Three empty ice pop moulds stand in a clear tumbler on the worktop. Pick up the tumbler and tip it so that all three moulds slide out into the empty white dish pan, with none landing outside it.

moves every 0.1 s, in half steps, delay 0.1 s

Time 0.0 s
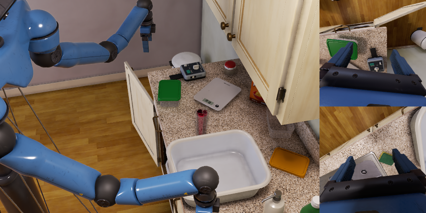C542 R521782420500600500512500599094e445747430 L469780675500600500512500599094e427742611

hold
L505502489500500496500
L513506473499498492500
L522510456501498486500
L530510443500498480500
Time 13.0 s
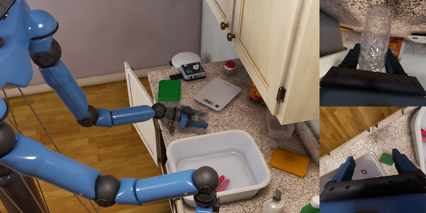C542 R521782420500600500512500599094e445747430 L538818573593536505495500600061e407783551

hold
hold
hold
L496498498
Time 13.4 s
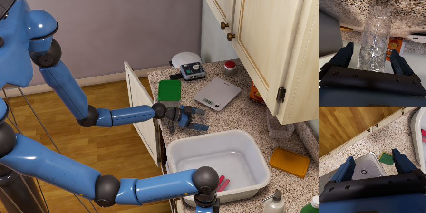C542 R521782420500600500512500599094e445747430 L538818573593536505495500600094e407783551

L478488498
L455476496
L437460496
L429446497
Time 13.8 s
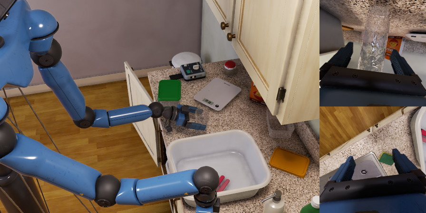C542 R521782420500600500512500599094e445747430 L533815573593536505495500600094e401784550

L429434497
L437430496
L453438497
L472452499
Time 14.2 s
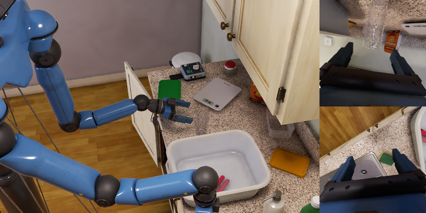C542 R521782420500600500512500599094e445747430 L518802572593536505494500600094e387786546

L488474499
hold
hold
hold
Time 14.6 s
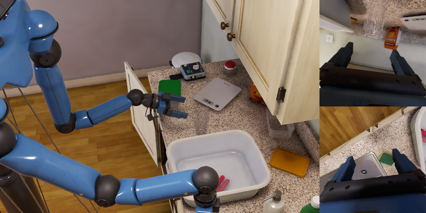C542 R521782420500600500512500599094e445747430 L514795572593536505494500600094e384786545

hold
hold
hold
hold
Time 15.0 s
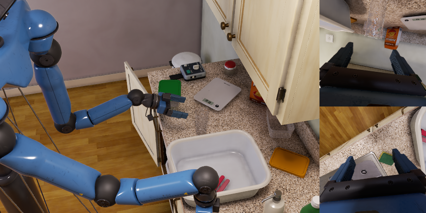C542 R521782420500600500512500599094e445747430 L514795572593536505495500600094e384786545

hold
hold
hold
hold
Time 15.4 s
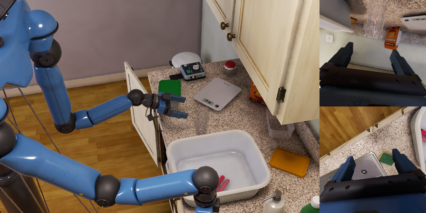C542 R521782420500600500512500599094e445747430 L514795572593536505495500600094e384786545

done
